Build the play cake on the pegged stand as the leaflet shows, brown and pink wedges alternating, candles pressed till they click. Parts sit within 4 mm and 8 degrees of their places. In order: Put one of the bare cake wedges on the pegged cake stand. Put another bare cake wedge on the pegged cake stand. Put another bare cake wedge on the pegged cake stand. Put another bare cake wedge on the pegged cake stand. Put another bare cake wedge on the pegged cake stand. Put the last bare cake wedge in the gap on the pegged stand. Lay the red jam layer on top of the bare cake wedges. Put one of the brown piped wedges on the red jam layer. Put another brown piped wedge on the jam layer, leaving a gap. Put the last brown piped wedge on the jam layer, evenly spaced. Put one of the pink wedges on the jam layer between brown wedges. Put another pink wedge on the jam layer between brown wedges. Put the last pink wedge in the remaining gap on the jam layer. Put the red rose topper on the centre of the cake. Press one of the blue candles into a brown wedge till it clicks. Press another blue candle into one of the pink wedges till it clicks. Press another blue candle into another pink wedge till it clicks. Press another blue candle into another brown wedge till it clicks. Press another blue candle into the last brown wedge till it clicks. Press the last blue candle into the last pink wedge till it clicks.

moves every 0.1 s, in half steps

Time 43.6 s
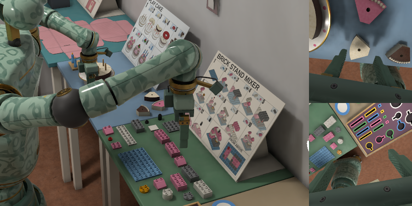C530 R516687530500600500505500400110e451655508 L437757710500600500528500404056e376688749

L500518504
L500528502
L498534502
L498536502
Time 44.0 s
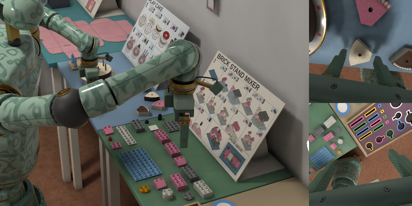C530 R516687530500600500505500400110e451655508 L437763711500600500528500404056e377688749

L498530500
L500518500
L500506500500500500484
hold
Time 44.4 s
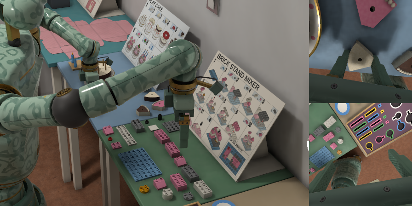C530 R516687530500600500505500400110e451655508 L437767711500600500528500404045e379688749

hold
hold
L498488500
L498474500
L499448506500496500500e475504495
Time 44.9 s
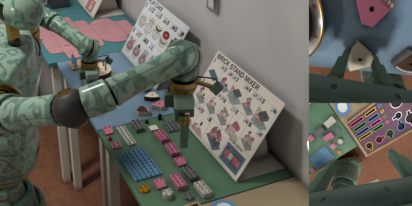C530 R516687530500600500505500400110e451655508 L437764711500600500528500404045e378688749

L496424515500490500500e465506496
L492408535500472500500e453508492
L485404560500452502500
L482416583500436502500
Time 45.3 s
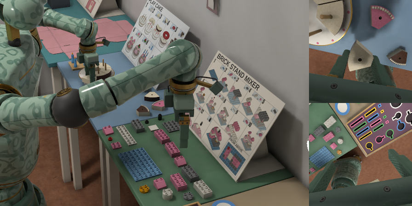C530 R516687530500600500505500400110e451655508 L436749716501600500542499409045e368689747

L479436595500426502500
L478462601500420502500e460500487
L478486601500420502500e464502488
L479502591500428502500e475500491
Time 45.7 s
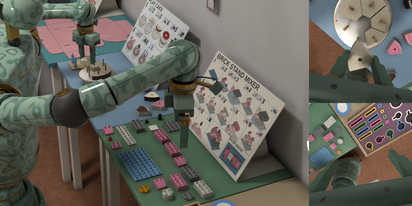C530 R516687530500600500505500400110e451655508 L432737736500600499582499443045e358689745

L483510577502440502500e483500494
L488510552502460502500
L493508527502478500500
L497504510
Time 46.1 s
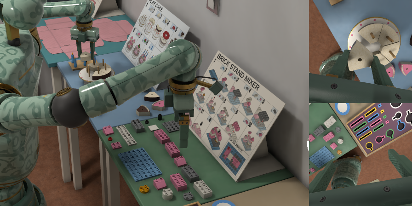C530 R516687530500600500505500400110e451655508 L429739750500600500597500477045e356689744

hold
hold
hold
L500500500
L500504500
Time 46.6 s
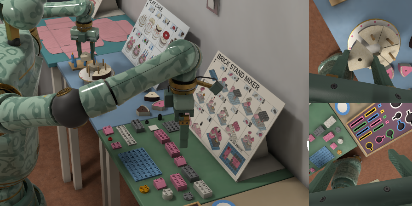C530 R516687530500600500505500400110e451655508 L429739750500600500598500479045e356689744

L500508500500498500500
L498510500
L498510500
L500508500
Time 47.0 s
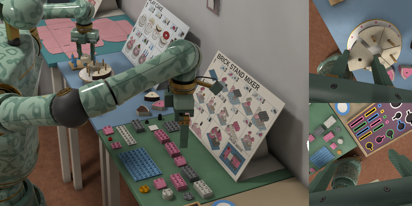C530 R516687530500600500505500400110e451655508 L428741750500600500598500480045e356689744

L500508498
L498508498
L498508498
L498504500
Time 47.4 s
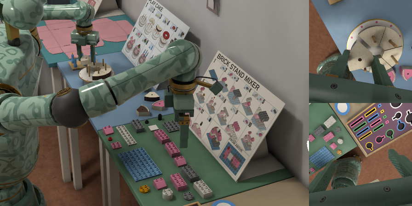C530 R516687530500600500505500400110e451655508 L428743750500600500598500480045e356690744

hold
hold
hold
L498510500
L498522500
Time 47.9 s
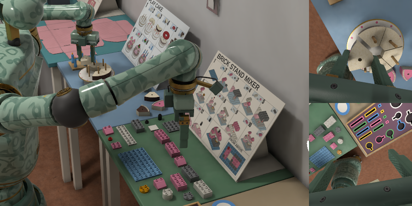C530 R516687530500600500505500400110e451655508 L428744750500600500598500479045e355690744

L500530500
L500534500
L498536498e502510500
L498532498e498514498
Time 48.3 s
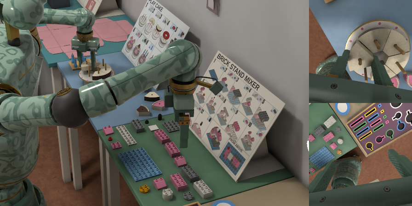C530 R516687530500600500505500400110e451655508 L428752750500600500598500479045e356691744

L500524498
L500516500
L500508500
L498502500500502500511
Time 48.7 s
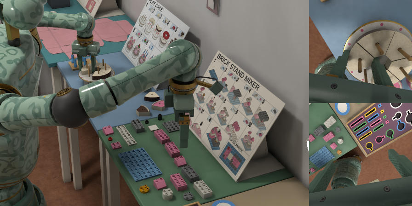C530 R516687530500600500505500400110e451655508 L428755750500600500598500479045e356692744

hold
hold
hold
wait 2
L500490500
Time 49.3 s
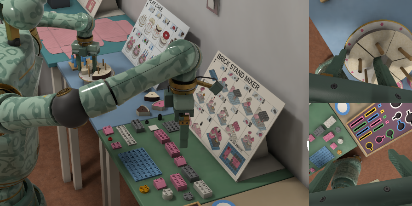C530 R516687530500600500505500400110e451655508 L428755750500600500598500479056e356692744

L498478500
L498454500
L500432500
L500428498500498500500e504488502
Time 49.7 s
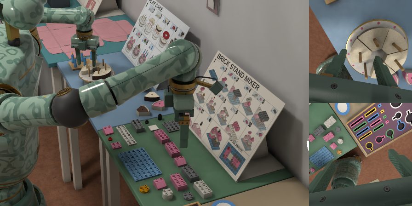C530 R516687530500600500505500400110e451655508 L428749750500600500598500479056e355690744

L503438496500494500500e508490503
L521462489500484500500e523488509
L544484479498470502500e542488517
L570496463498452502500e573488523
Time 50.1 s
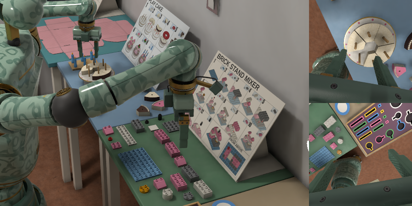C530 R515687530500600500505500400110e451655508 L431738749500600500599500487056e360688745

L589498451500436500500
L600498446502428500500
L604498443500424500500
L606498443500424500500
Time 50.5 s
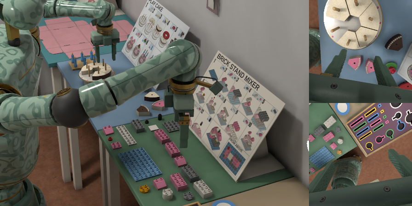C530 R516687530500600500505500400110e451655508 L453738737499600500592500539056e382685749

L606498443500424498500
L606506443500424498500
L606518443500424498500
L606540443502424500500e615502466
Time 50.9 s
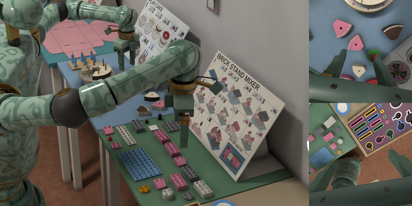C530 R516687530500600500505500400110e451655508 L473739726499600499563501578056e406685747

L604558445502426500500
L593566453502434498500
L576564461502444496500
L549544476502464496500
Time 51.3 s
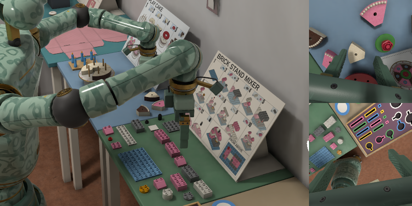C530 R516687530500600500505500400110e451655508 L495753713499600500513500599056e427688737

L525522489500482496500
L508508499500492498500
hold
hold
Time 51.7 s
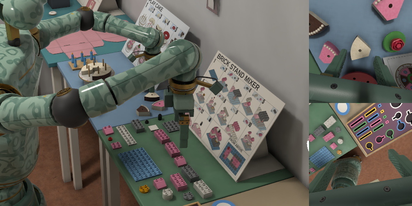C530 R516687530500600500505500400110e451655508 L498757712499600500504500600056e430690735

hold
hold
L500506500
L500518500
L500530498
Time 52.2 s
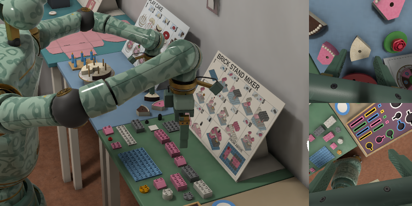C530 R516687530500600500505500400110e451655508 L499759712500600500504500600056e430690735

L498538498
L498538500
L500532500
L500518500
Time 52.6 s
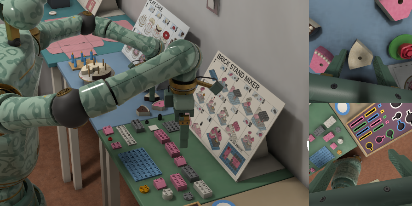C530 R516687530500600500505500400110e451655508 L499767712499600500504500600056e431694734

L498506500500500498484
hold
hold
L500496500
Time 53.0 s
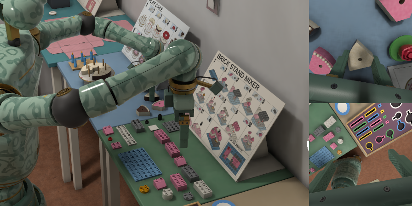C530 R516687530500600500505500400110e451655508 L498767712500600500504500600045e431694734

hold
hold
hold
L498490500
L498474500
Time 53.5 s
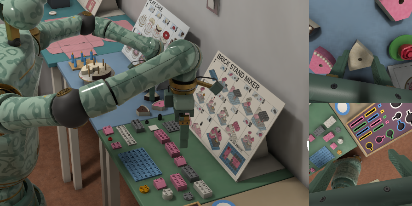C530 R516687530500600500505500400110e451655508 L498767712500600500504500600045e431694734

L498444498
L492418501500502502500
L475402509500508502500
L452398520500514500500
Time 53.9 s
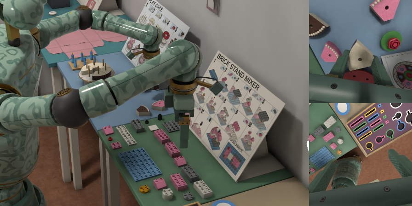C530 R516687530500600500505500400110e451655508 L497751713500600500506500600045e428688737

L421410532500522500500
L396430543498530502500
L383460548498534504500
L377484551500536504500
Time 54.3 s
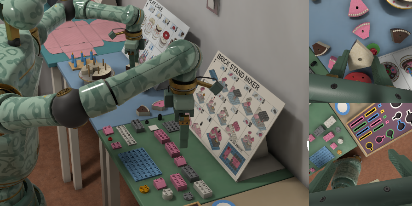C530 R516687530500600500505500400110e451655508 L477736721501600500526500597045e408684746

L377498551500536502500
L377502551500536502500
L377502549498534502500
L379504549498534502500e370514491
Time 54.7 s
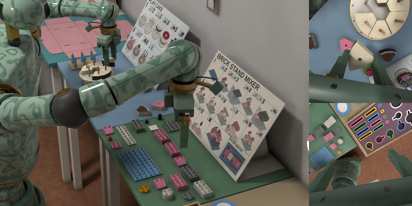C530 R516687530500600500505500400110e451655508 L452736732501600500549500587045e381685749

L389510546500532502500e381520482
L406516537500528502500e403522477
L437514526500518502500
L465512512500510502500
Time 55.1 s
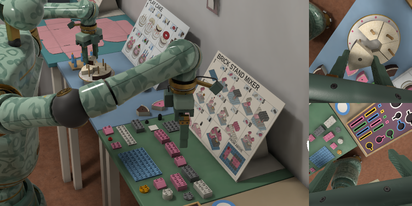C530 R515686530500600500505500400110e451655508 L433738740501600500565500576045e360689745

L487508506
hold
hold
hold
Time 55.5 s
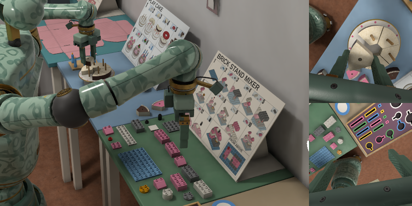C530 R516687530500600500505500400110e451655508 L432739741500600500566500575045e359689745

L500500498
L500504498
L500508498
L500510500
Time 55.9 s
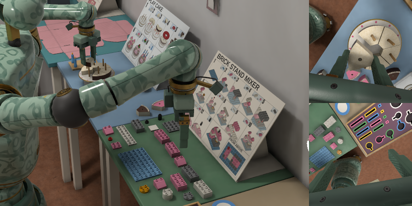C530 R516687530500600500505500400110e451655508 L432741740500600500566500575045e359689745

L500510500
L500510500
L498510500
L498508500
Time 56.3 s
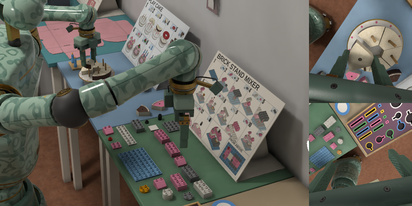C530 R516687530500600500505500400110e451655508 L432743741500600500566500575045e359689745

L498506498
hold
hold
hold
L500510500
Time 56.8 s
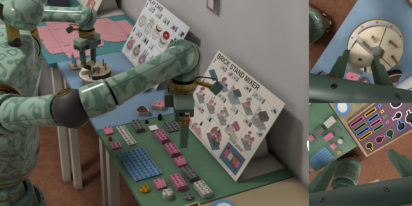C530 R516687530500600500505500400110e451655508 L432744740500600500566500575045e359689745

L500522500
L500528500
L498528500e496514498
L498524500e496514498
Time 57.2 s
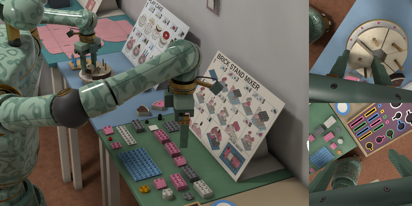C530 R516687530500600500505500400110e451655508 L432749740499600500566500575045e359690745

L500516500e498504500
hold
hold
hold
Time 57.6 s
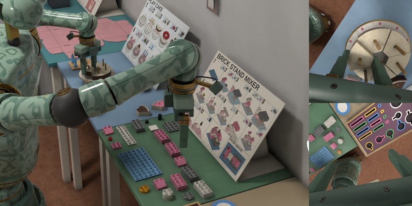C530 R515687530500600500505500400110e451655508 L432751741500600500566500575045e359691745

hold
L498500500
L498502498
L500506498
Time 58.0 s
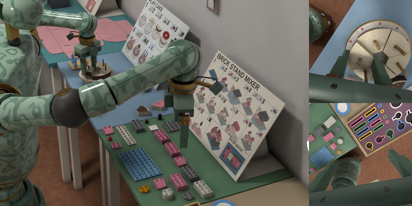C530 R516687530500600500505500400110e451655508 L432751740500600500566500575045e359691745

L500508498
L498508500
L498506500
L500508500
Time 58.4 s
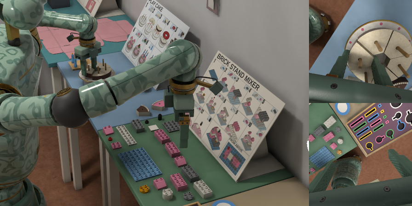C530 R516687530500600500505500400110e451655508 L432753740500600500566500575045e359691745

L500508500
L498508500
L498508498
L500508498500500498511
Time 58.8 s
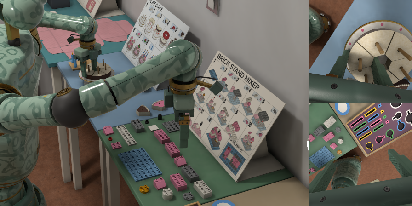C530 R516687530500600500505500400110e451655508 L432755740500600500566500575045e359691745

hold
hold
hold
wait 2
L498490500
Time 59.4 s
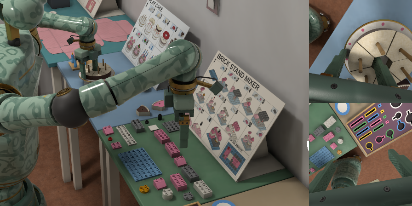C530 R516687530500600500505500400110e451655508 L432756740500600500566500575056e359691745

L498476500
L498448500
L500428500e502492500
L502426500e504494502
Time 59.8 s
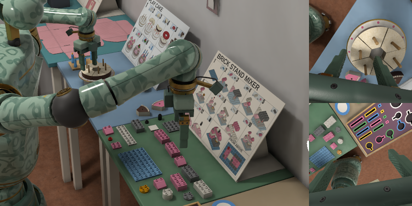C530 R516687530500600500505500400110e451655508 L432744740501600500566499575056e358690745

L508440497e515494504
L529464490
L554486481
L583496474500498502500
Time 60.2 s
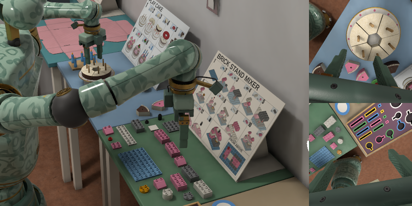C530 R516687530500600500505500400110e451655508 L440738737500600500566500575056e365688747

L605498465
L616498460500496500500
L618498460
L618498462502496498500
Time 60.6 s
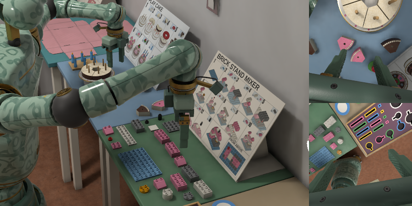C530 R516687530500600500505500400110e451655508 L464738729499600500565501576056e391685749

L618498462e620486480
L620498459500496498500
L620496461
L620504461502496498500
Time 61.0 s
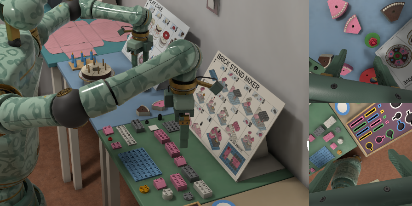C530 R516687530500600500505500400110e451655508 L489738721499600499563501578056e417682743

L620514461
L620536461502498498500
L618558462502496496500
L607568467
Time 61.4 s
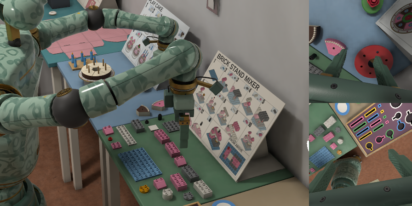C530 R516687530500600500505500400110e451655508 L514748712499600500561501580056e440686727

L589566473502498496500
L560548483
L531526492
L512508501
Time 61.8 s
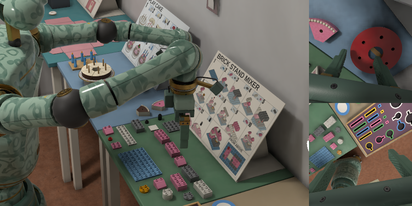C530 R516687530500600500505500400110e451655508 L525757708499600499560501580056e453692711

hold
hold
hold
hold
L498506500
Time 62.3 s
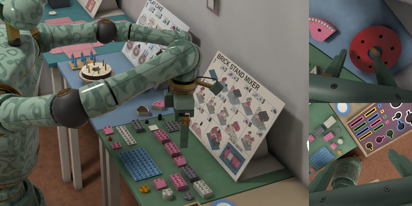C530 R516687530500600500505500400110e451655508 L525757708500600500560500580056e453692711

L496514498
L496526498
L498532498
L498532498
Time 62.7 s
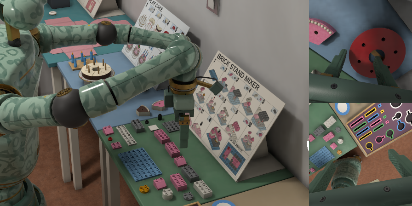C530 R516687530500600500505500400110e451655508 L525762708500600500560500580056e453695710

L498526498
L500514500
L500506500
hold
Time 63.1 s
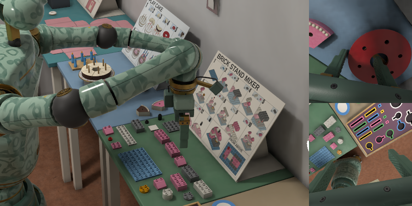C530 R516687530500600500505500400110e451655508 L525766708500600500560500580056e453697709

hold
L498498500500500500484
hold
hold
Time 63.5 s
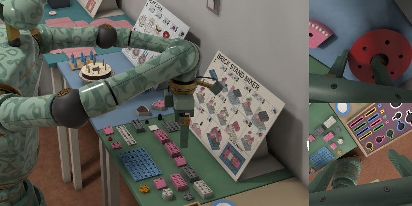C530 R516687530500600500505500400110e451655508 L524766708500600500560500580048e453697709

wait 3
L500488500
L498474500
L490444497500498500500e489464525
L473418497500496500500e475448547
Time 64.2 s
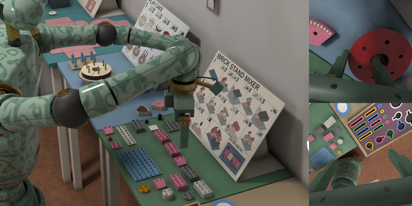C530 R516687530500600500505500400110e451655508 L524761708500600500560500580048e452694712

L443400493498494500500
L408402491498490502500
L383422496498486502500
L369446502498484504500
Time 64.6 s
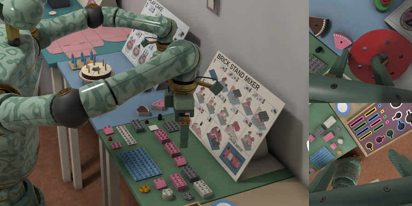C530 R516687530500600500505500400110e451655508 L511743706502600501555499583048e437683730

L368472510498482504500
L371492517498482504500
L374500527498482504500
L378502537498482504500
